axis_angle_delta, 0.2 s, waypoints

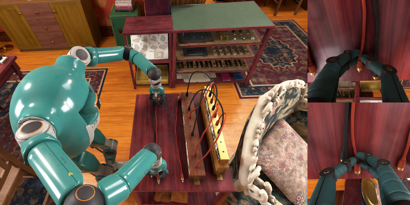R 461 -237 17, 7 0 -100, 99 11 7, 1, tips 0 -13 144, 12 3 146, -12 8 146. L 456 214 17, 4 0 -100, -99 14 -4, 2, tips 0 12 145, 12 -5 147, -12 -9 146. Base. Camera 500 -535 888, -6 65 -76, 100 2 -6

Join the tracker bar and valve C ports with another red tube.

right position: 0.0 0.3 0.9; rotation: 1.00 0.03 -0.01 4.8; gripper: 0.0; thumb: 0.0 1.9 -0.9; index: 0.0 -1.5 -0.8; middle: 0.0 -1.5 -0.7
left position: 0.1 -0.1 0.7; rotation: -1.00 0.04 0.06 4.6; gripper: 0.0; thumb: 0.0 -2.3 -1.2; index: 0.0 1.7 -0.9; middle: 0.0 1.5 -0.7
